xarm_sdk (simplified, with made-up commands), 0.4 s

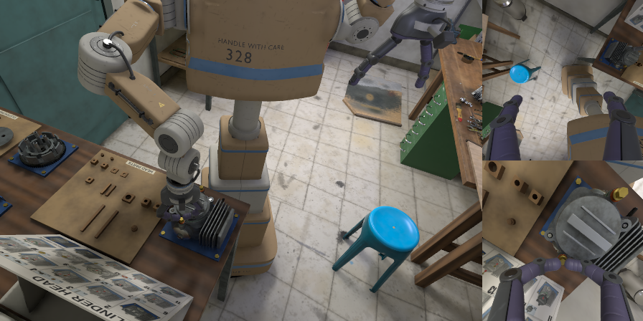R 437 -217 99, 2 -3 -100, -14 99 -3, 4, tips 0 -10 130, 0 10 131. L 345 221 485, 0 0 -100, 0 -100 0, 126, tips 0 75 146, 0 -74 147. Base. Camera 841 -165 790, -66 14 -74, 9 99 10
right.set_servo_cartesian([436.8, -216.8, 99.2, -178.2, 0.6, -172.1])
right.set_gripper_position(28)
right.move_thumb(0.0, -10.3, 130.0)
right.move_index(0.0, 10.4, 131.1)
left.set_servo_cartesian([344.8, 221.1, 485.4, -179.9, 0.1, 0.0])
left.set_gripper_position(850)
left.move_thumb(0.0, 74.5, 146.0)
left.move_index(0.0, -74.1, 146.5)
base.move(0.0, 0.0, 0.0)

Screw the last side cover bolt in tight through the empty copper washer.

right.set_servo_cartesian([438.1, -217.3, 98.8, -178.2, 0.5, -223.0])
right.set_gripper_position(0)
right.move_thumb(0.0, -0.4, 122.4)
right.move_index(0.0, -8.8, 117.9)
left.set_servo_cartesian([344.9, 221.0, 485.1, -179.9, 0.2, 0.0])
